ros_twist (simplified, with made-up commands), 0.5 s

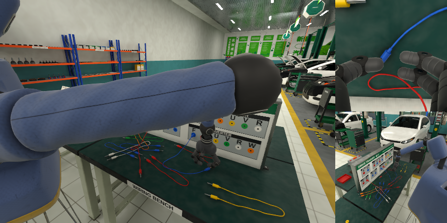R 854 -211 47, 16 7 -98, -41 91 0, 24, tips 0 -24 159, 15 23 160, -15 22 160. Base. Camera 257 -688 642, 53 78 -34, 83 -56 1

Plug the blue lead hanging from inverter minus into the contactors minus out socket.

twist: {linear: {x: 0.001, y: -0.001, z: -0.002}, angular: {x: 0.00, y: 0.00, z: 0.00}}
gripper: {position: 0.024}
thumb: {thumb_x: 0.000, thumb_y: 0.000, thumb_z: 0.000}
index: {index_x: 0.000, index_y: 0.000, index_z: 0.000}
middle: {middle_x: 0.000, middle_y: 0.000, middle_z: 0.000}
cmd_vel: {linear: {x: 0.000, y: 0.000}, angular: {z: 0.000}}
